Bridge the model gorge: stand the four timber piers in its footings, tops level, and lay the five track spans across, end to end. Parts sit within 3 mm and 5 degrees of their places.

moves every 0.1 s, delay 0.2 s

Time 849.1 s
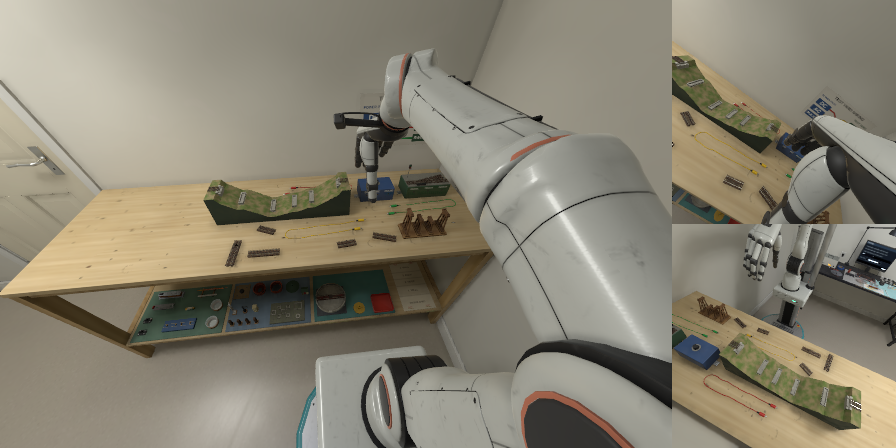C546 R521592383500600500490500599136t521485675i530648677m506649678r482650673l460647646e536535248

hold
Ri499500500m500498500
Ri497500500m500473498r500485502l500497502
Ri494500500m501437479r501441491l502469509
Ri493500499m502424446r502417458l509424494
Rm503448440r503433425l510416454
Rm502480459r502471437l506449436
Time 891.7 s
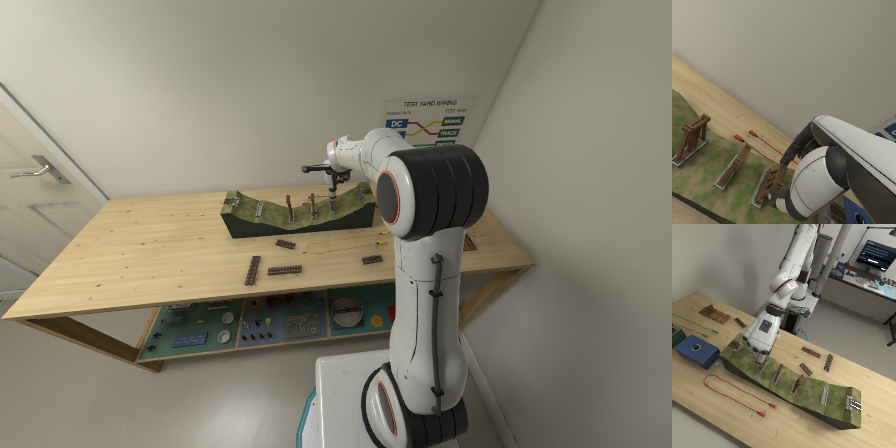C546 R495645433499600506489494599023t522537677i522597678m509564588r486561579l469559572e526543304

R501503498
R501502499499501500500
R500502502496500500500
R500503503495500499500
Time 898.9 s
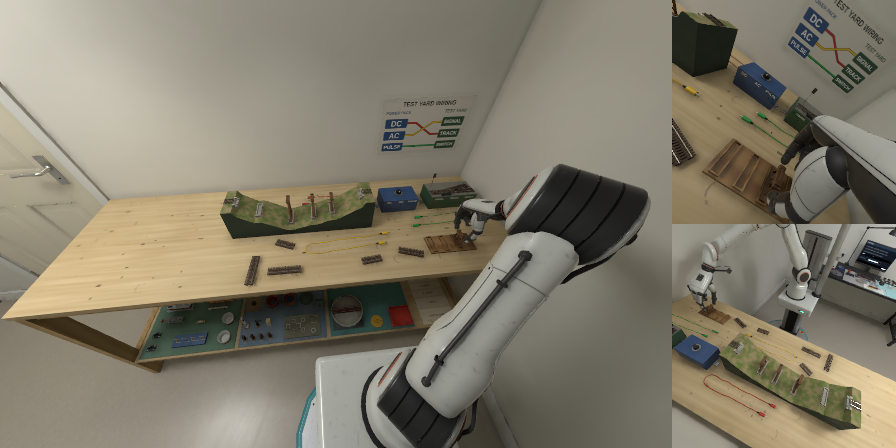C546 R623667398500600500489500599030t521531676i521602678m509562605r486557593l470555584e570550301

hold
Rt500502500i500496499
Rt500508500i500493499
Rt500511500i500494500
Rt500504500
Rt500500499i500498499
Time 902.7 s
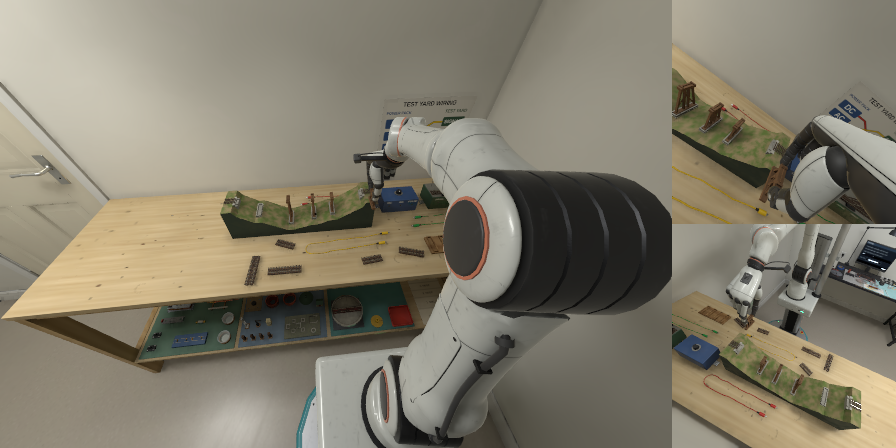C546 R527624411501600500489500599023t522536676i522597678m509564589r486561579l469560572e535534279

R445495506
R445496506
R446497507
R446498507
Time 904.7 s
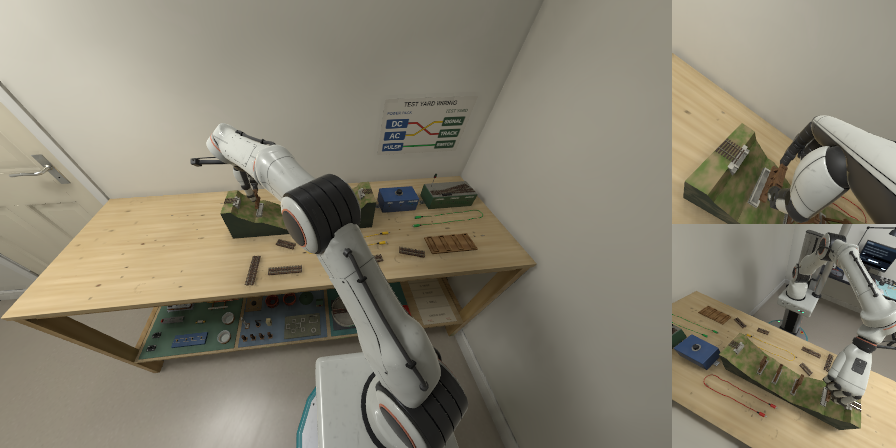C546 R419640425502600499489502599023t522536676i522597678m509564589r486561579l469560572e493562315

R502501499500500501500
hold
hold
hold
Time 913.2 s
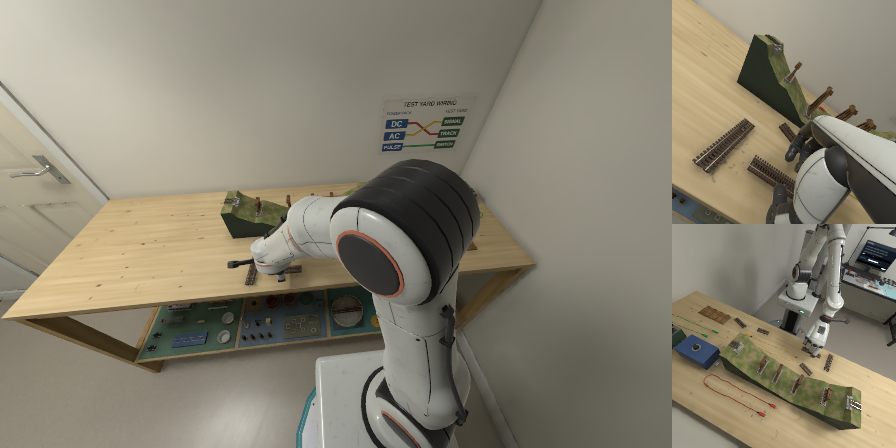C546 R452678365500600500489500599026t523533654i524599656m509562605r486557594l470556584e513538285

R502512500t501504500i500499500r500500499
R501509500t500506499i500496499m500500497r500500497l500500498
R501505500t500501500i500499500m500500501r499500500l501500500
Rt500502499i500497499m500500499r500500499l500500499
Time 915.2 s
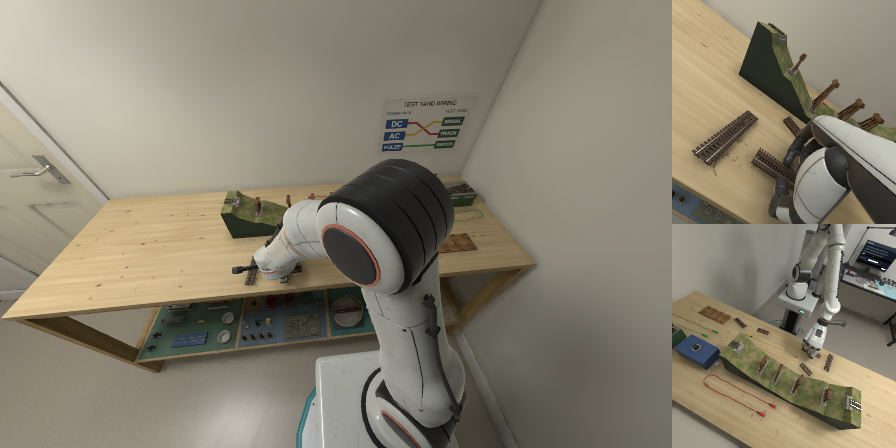C546 R453683365500600500489500599010t524544654i525589656m509562595r486558585l470558577e511540288

Rl501499501
Rt501503499m500500501
hold
R501499500
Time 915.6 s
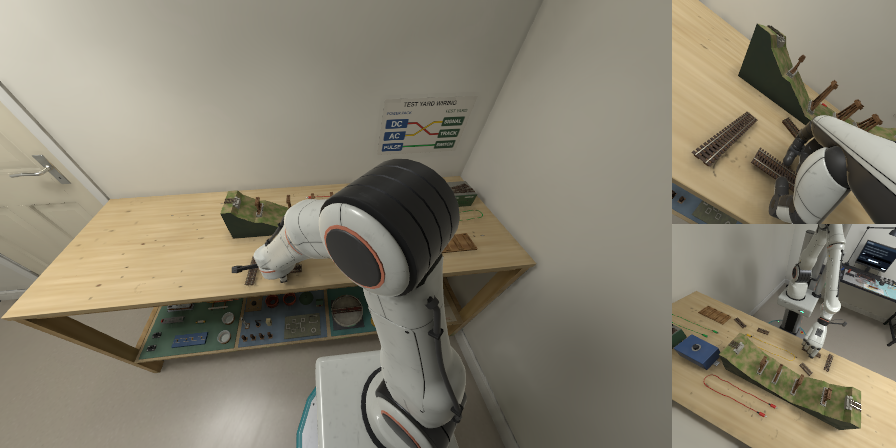C546 R453682365500600500489500599010t524545655i525589656m509562596r486559586l470557578e511539287

R501498500
R501492500
R502486500
R506478505
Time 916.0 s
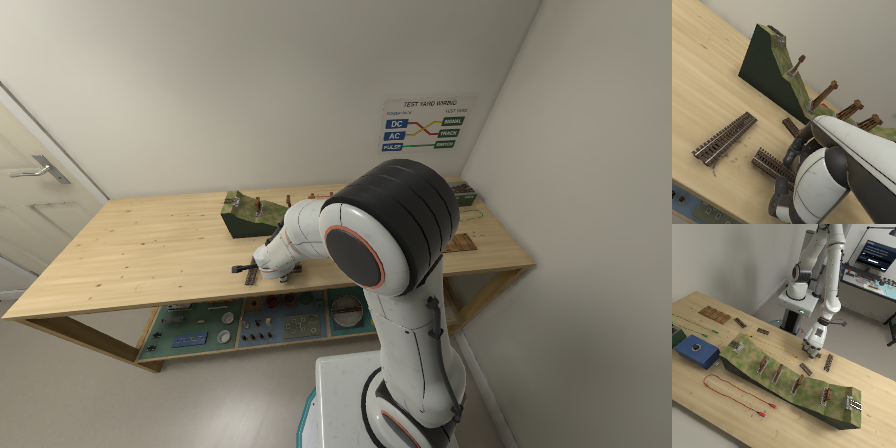C546 R453681365500600500489500599009t525545655i525589656m509562596r486559586l470557578e512539286

R511473512
R519468522
R526468529
R529469533
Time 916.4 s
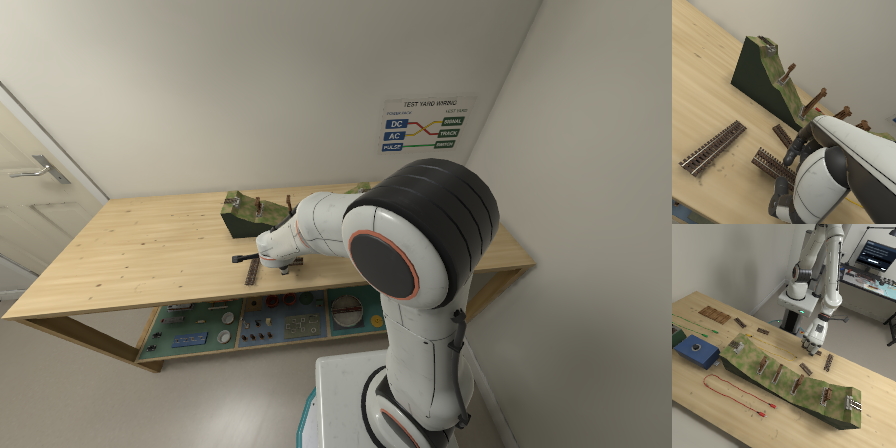C546 R457670371500600500489500599009t525545655i525589656m509562596r486559586l470557578e519537282

R529471534
R531472535
R531474535
R532475537501500499500
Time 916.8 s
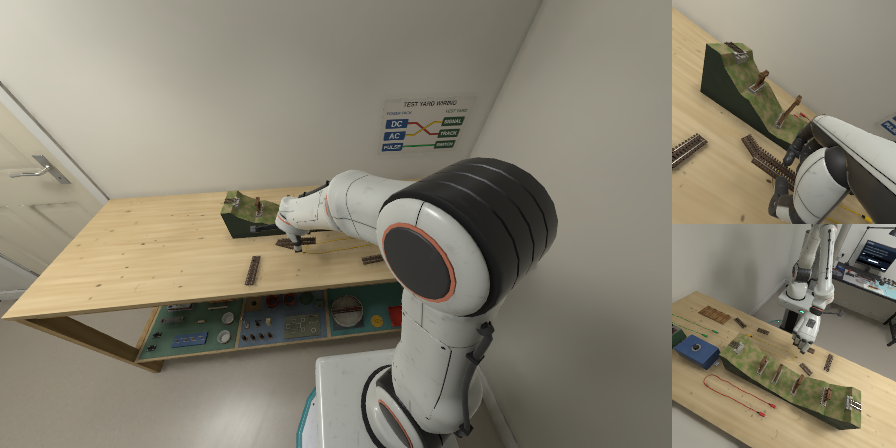C546 R469658385499600499489501599009t525545655i525589656m509562596r486559586l470557578e525535281

R532477537
R532478536
R532478537
R533479537
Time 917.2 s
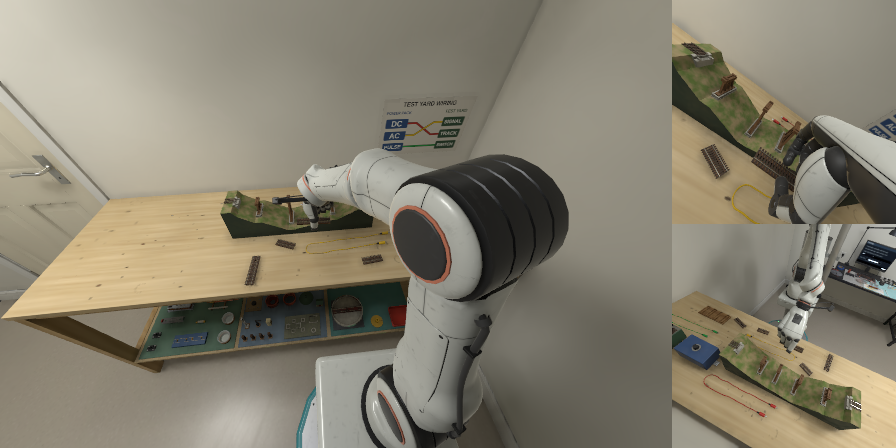C546 R483648402499600499489501599009t525545655i525589656m509562596r486559586l470557578e527536285

R533481538
R534483538
R534485539
R534489538501499500500
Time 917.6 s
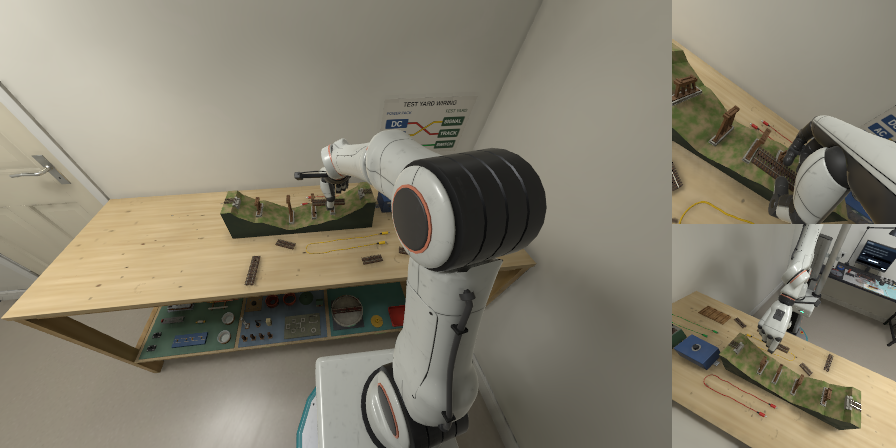C546 R496640418500600499489501599009t525545655i525589656m509562596r486559586l470557578e528538293

R532493536
R525502528
R517510518
R508514508
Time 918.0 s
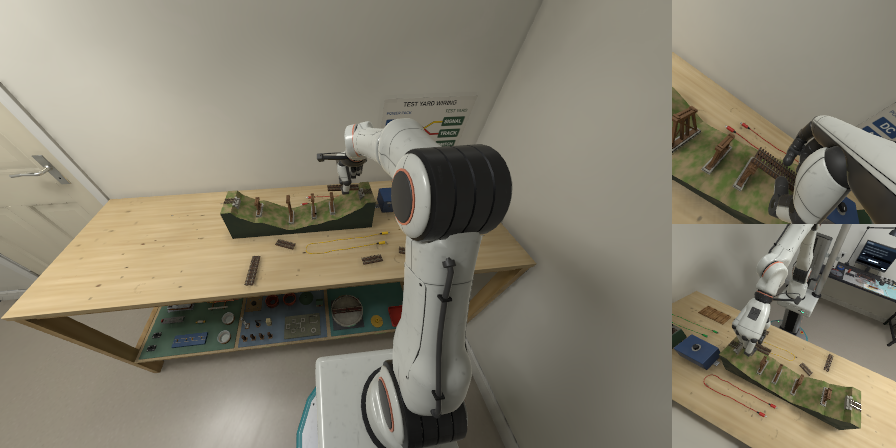C546 R509638434499600499488501599009t525545655i525589656m509562596r486559586l470557578e530543304

R502512501
R500507498
R500502498
hold
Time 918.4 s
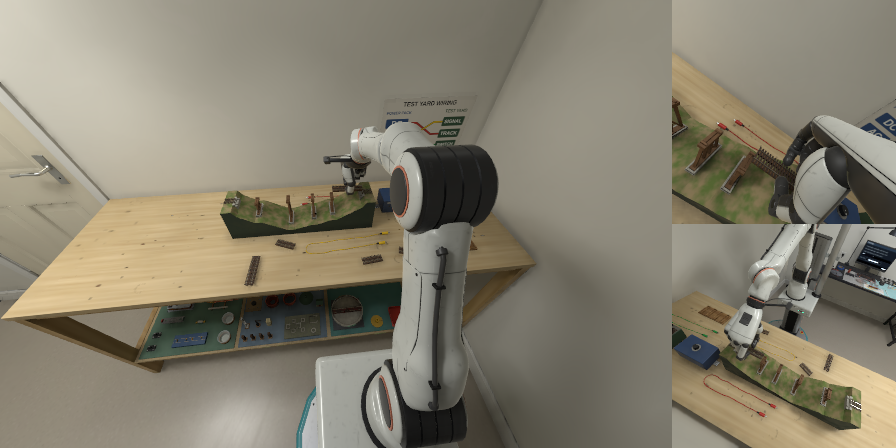C546 R511643436499600499488501599009t525545655i525589656m509562596r486559586l470557578e531544307

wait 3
R500499499
R500499498
hold
R500499499
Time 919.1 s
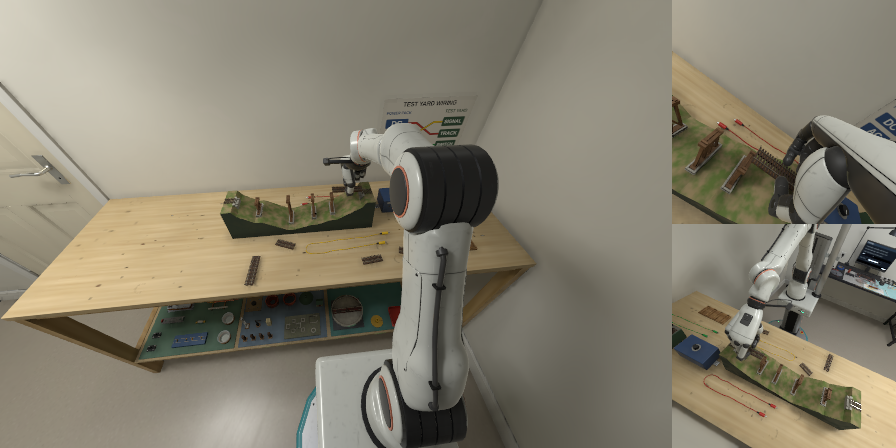C546 R511643436500600500488500599009t525545655i525589656m509562596r486559586l470557578e531544307

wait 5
R500500499
R500502499499500499500
R500504498498499498500
R499505499497499498500
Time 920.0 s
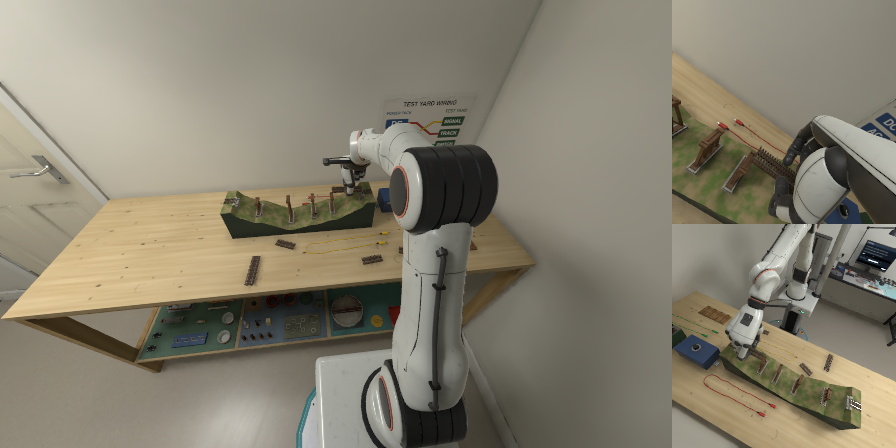C546 R511643436500600500488500599009t525545655i525589656m509562596r486559586l470557578e531544307

R500505499498499499500
R501503499
R502502499500500500500
R501503499
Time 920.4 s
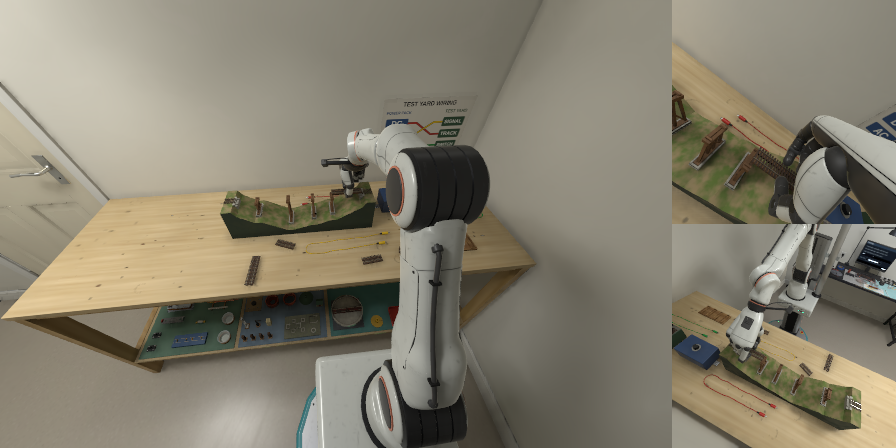C546 R511646436502600496487504599009t525545655i525589656m509562596r486559586l470557578e530545309

R501504499
R501504499
R501503499t500504498i500497500
hold
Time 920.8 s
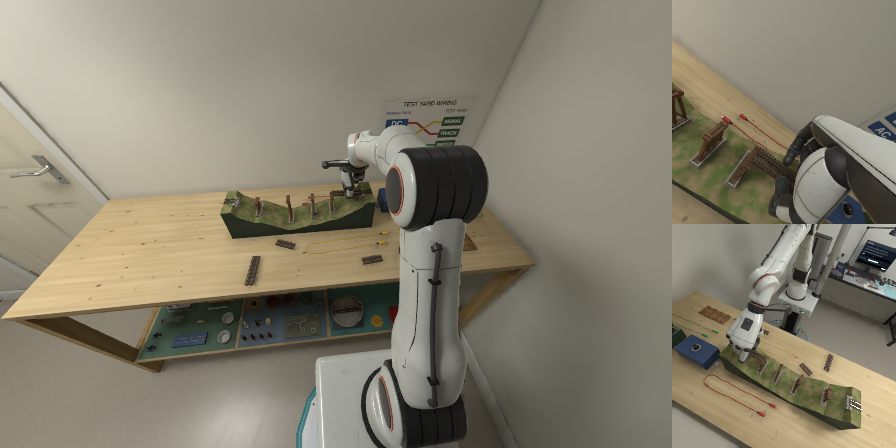C546 R511648436502600496487504599009t525545655i525589656m509562596r486559586l470557578e530546309

R501499499
hold
hold
hold
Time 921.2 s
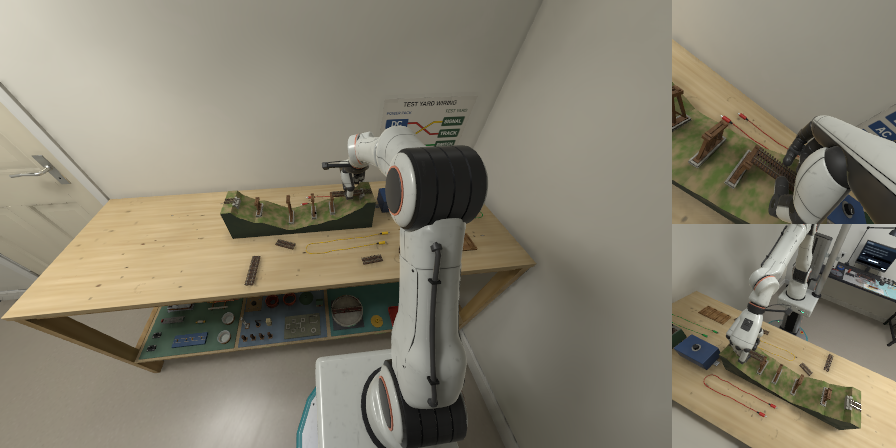C546 R511648436502600496487504599009t525545654i525589657m509562596r486559586l470557578e530546309

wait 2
Rt500503499i500498499
R500499499t500501500i500499500
Rt500499500i500501500
Rt500498500
Rt500497500i500503500
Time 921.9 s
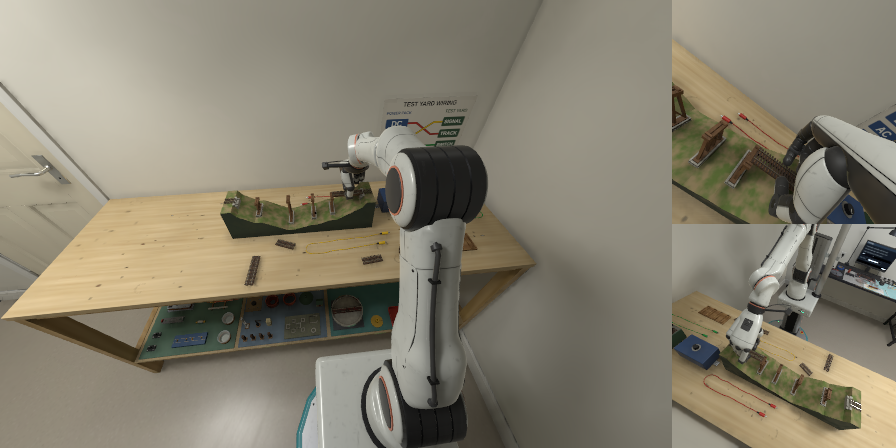C546 R511648436502600496487504599010t525545654i525589657m509562596r486559586l470557578e530546309

Rt500497500i500503500
Rt500497500
R501498499t500499500
R501492499t499494500i499505500m500500504r500500503l500500502
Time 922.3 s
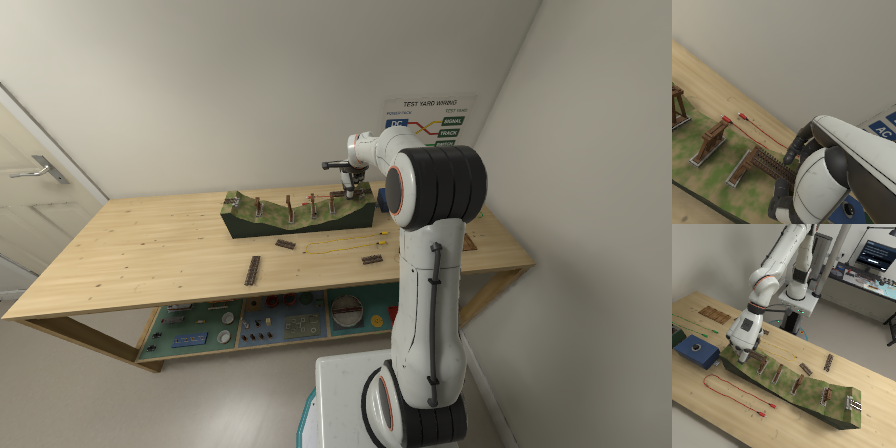C546 R511648436502600496487504599015t524541654i525592657m509562597r486559586l470557578e530546309

R501483498t499492501i499507500m500499506l500498504
R503476493t499494500m500500506
R506473486500499500500t500497500m500500504r499500503l501499503
R512479471m500500503l501500502
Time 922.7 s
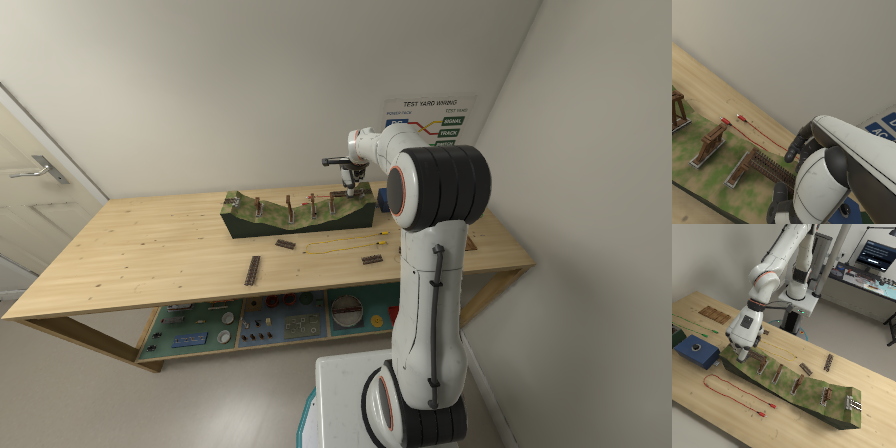C546 R511642434502600496487504599025t523534655i524599657m509562602r486559589l469555581e531544307

R517488457501498500500r500500503l501500502
R519500450501498501500r500499502
R521507449500498501500l500501501
R520513451499498500500r500499501
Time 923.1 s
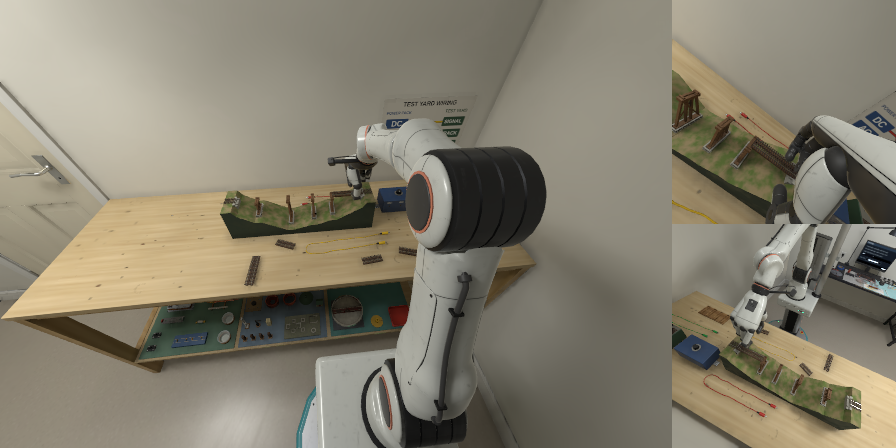C546 R518637419502600499485501599026t524533655i524600657m509562605r486558592l470555584e534537290

R519517452499498500500r500499501
R518522452499498501500
R519526454499498501500
R517531458499498500500
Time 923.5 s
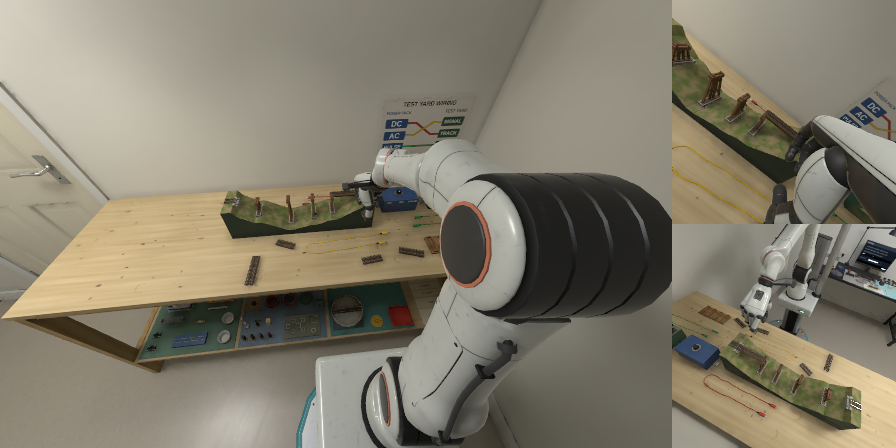C546 R526644398501600500482500598026t524533655i524600657m509562605r486557594l470556585e535534274

R516535461499498500500
R513536469
R509534479500499500500
R506533485
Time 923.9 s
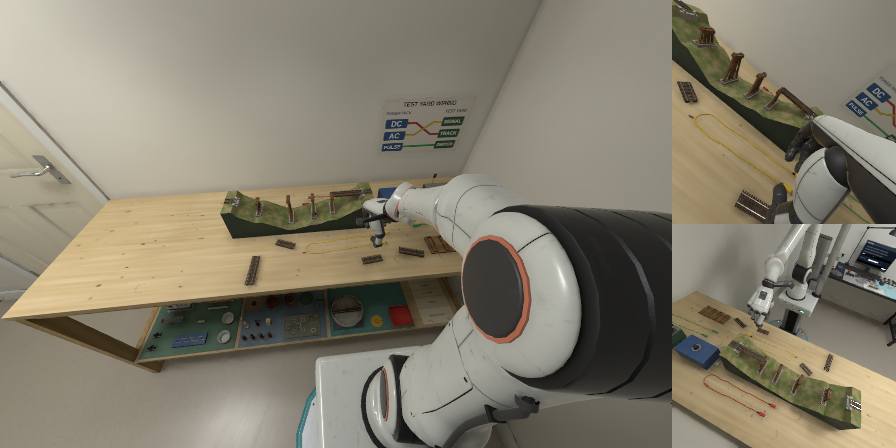C546 R532658382500600500480500598026t524533655i524600657m509562605r486557594l470556585e535533267

R505531489
R504528494
R502524496
R501517498
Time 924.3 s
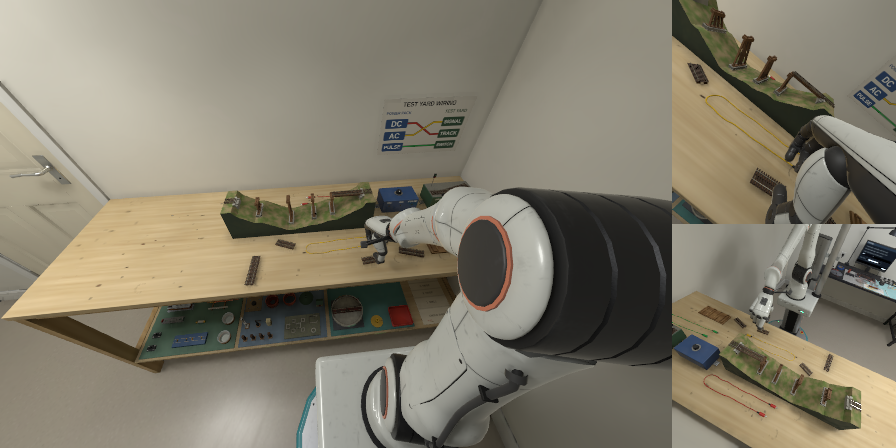C546 R534671377500600500479500598026t524533655i524600657m509562605r486557594l470556585e536534274

R500509499
hold
R500499500
hold
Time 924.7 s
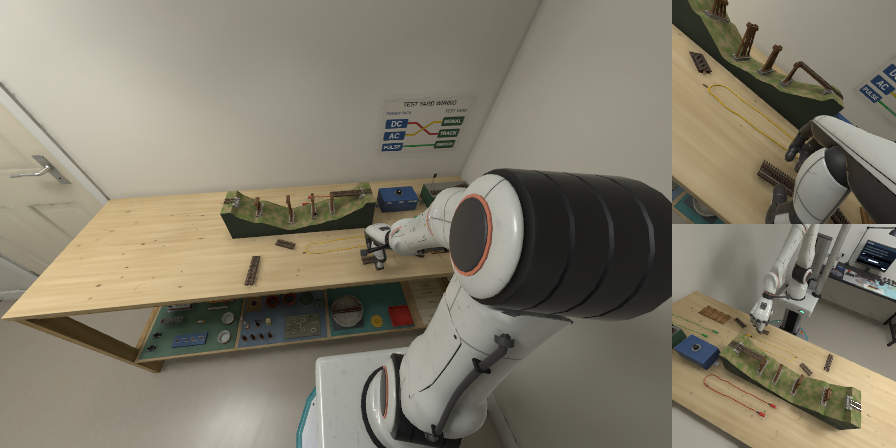C546 R534676377500600500479500598026t524533655i524600657m509562605r486557594l470556585e537534278

hold
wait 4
R501504500
R501509500
R501512500
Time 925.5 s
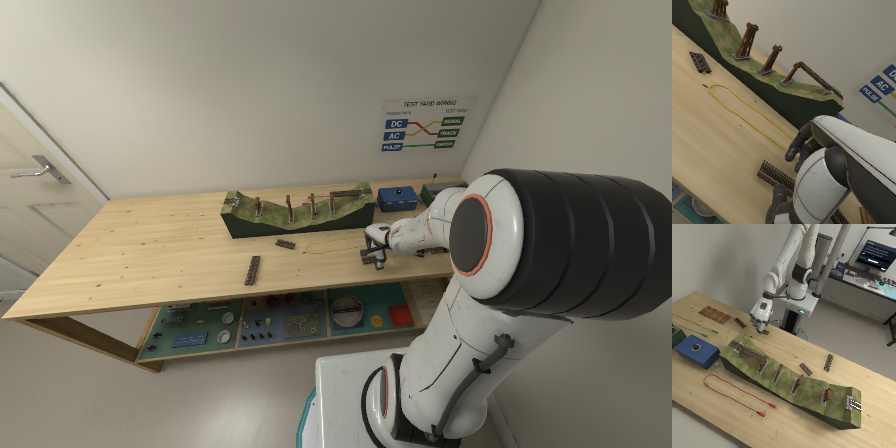C546 R534677377500600500479500598026t524533655i524600657m509562605r486557594l470556585e537534279

R501511500500499500500t500504500i500497500
R502510500i500497499
R502509500i500498500
Rt500502499i500498499r500500499
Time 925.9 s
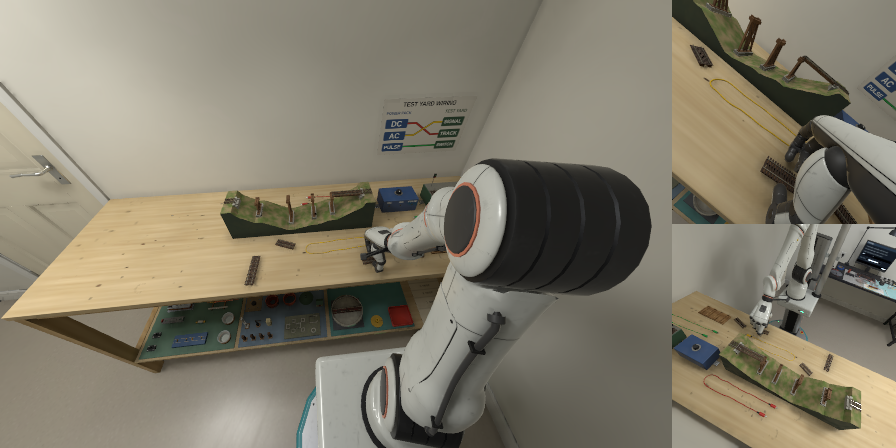C546 R535682377500600500478500598022t524536655i524597657m509562605r486557594l470556585e538535284

R500501499t500500499i500499500r500501500
Rt500499500r500500501
Rt500501501i500498501r500500501
Rt501507501i501492501
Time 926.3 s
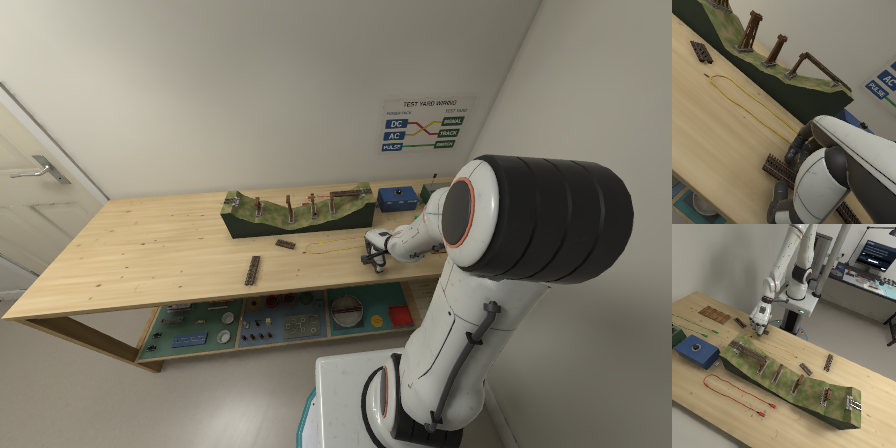C546 R535684377500600500478500598021t524537654i524596656m509562605r486557594l470556585e538536286

Rt501512500i502488500
Rt500500499i500499499
Rt500501498i500499497m500500498r500500498l500500499
Rm500500496r500500496l501500496
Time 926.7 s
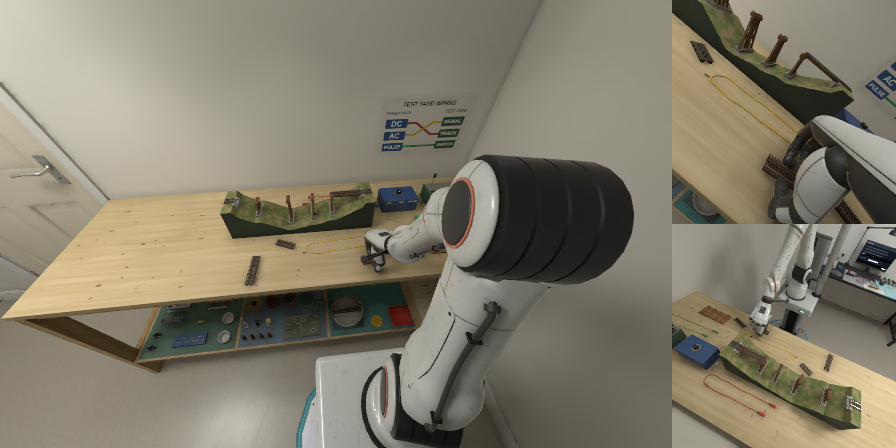C546 R535683377500600500478500598012t524542655i525590658m509562605r486557594l470556585e538536286

Rt500503499i500497499m500500495r500500496
R500498500m500500496r500500496l501501496
R500497500i500497500m500500496r500501497l500501497
R500497500r500501497
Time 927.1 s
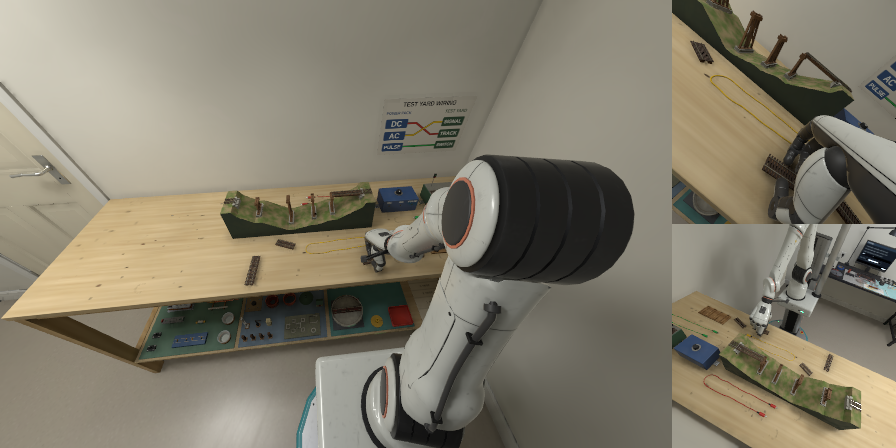C546 R535683377500600500478500598011t524543653i525589655m509562600r486557589l470556580e538536285

R500497500t500503500i500497500r500501498
hold
hold
R500499499t501504499i501496498
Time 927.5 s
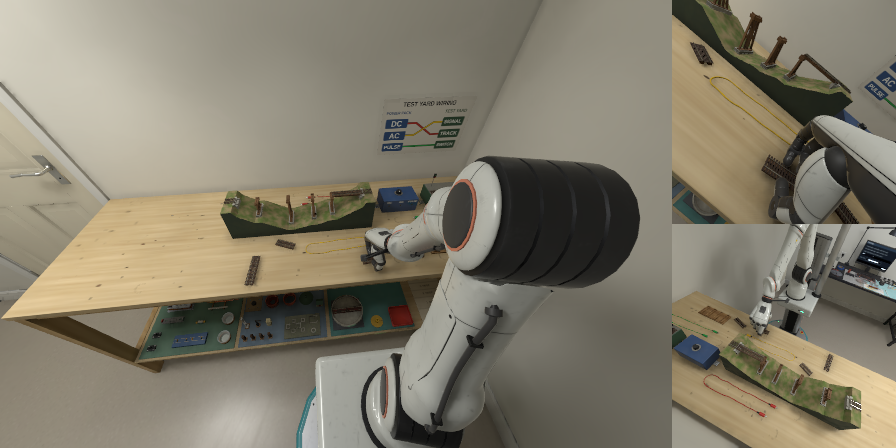C546 R535682377500600500478500598010t524544654i525589656m509562597r486558587l470557578e538535285

hold
hold
R501493499
R500486500
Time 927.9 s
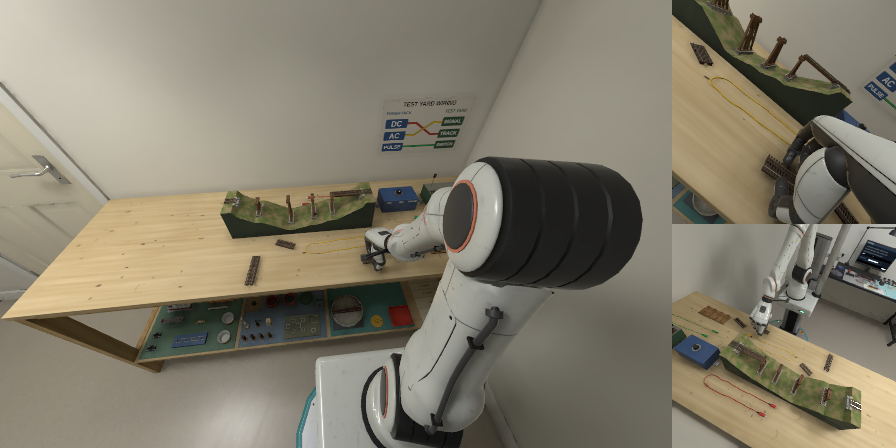C546 R535682377500600500478500598010t524544654i525588656m509562597r486558587l470557578e538535284

R498478501
R497474503
R495472506500501500500
R492473509
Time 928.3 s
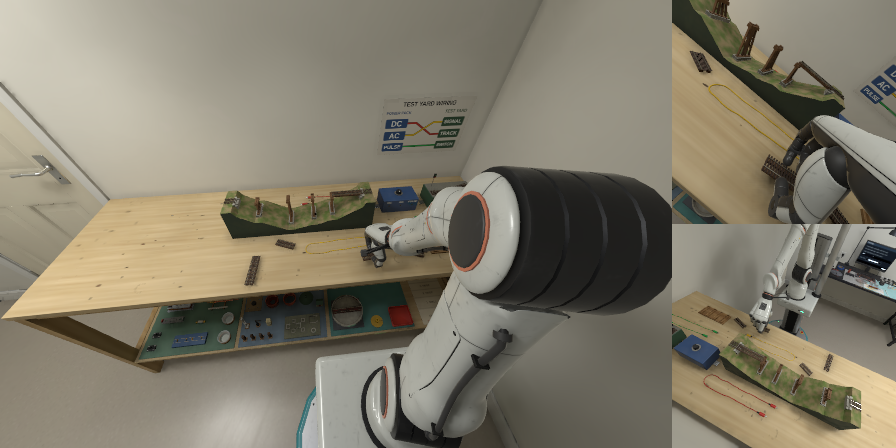C546 R534674378500600500478500598010t525544654i525588656m509562597r486558587l470557578e537534277

R489473511
R487472514
R483469520500501501500
R478468524500502501500
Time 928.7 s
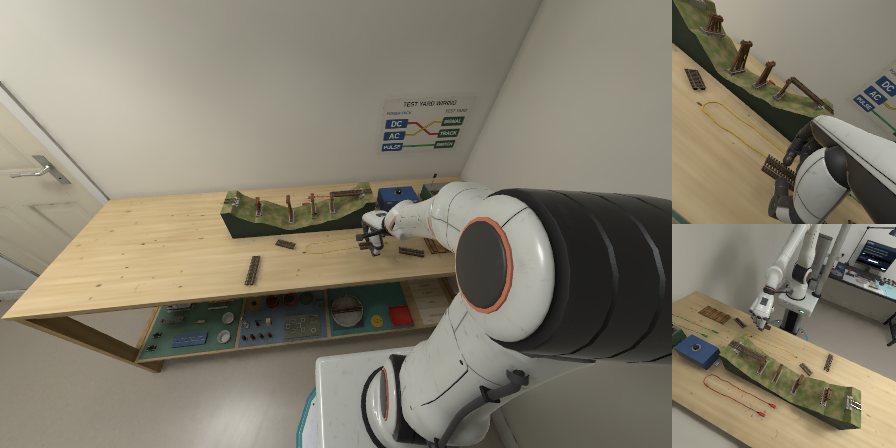C546 R529662383500600500479500598010t525544654i525588656m509562597r486558587l470557578e536533271

R474469529500502500500
R471471532500502500500
R469473535500502501500
R468476535
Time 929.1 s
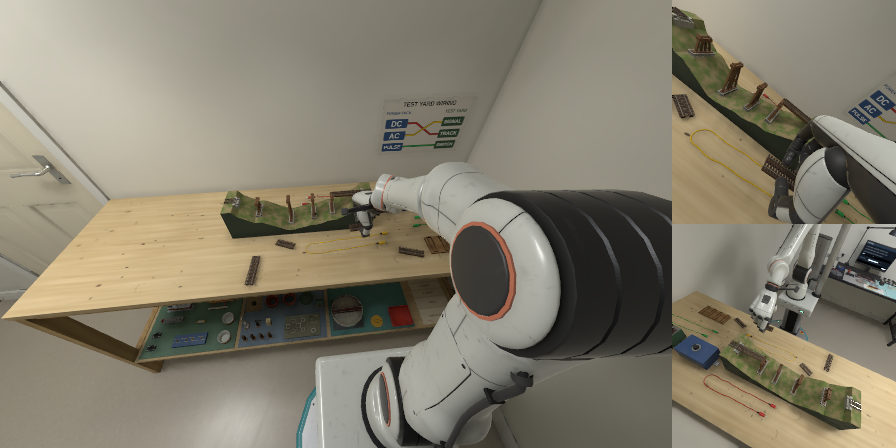C546 R519649395500600500482500598010t525544654i525588656m509562597r486558587l470557578e535534274

R468479536501502501500
R467482537
R466484538501502500500
R466488538501502500500
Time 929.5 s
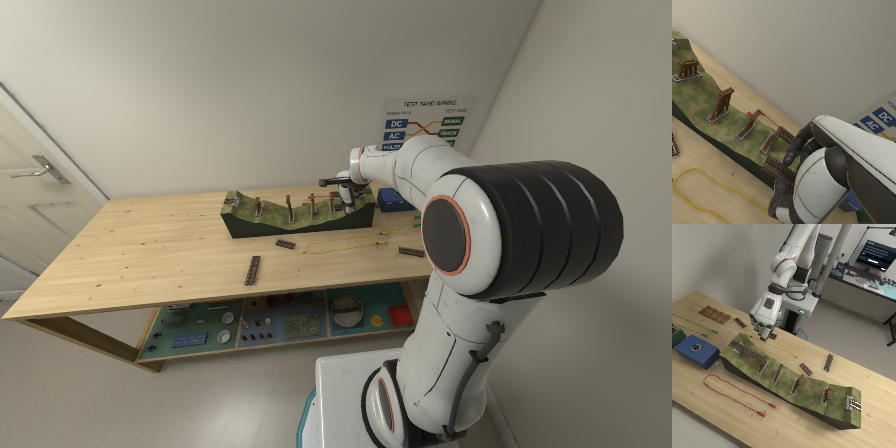C546 R504640412500600500484500599010t525544654i525588656m509562597r486558587l470557578e532536286

R466494538502502501500
R468500535502502501500
R475508527
R485515517
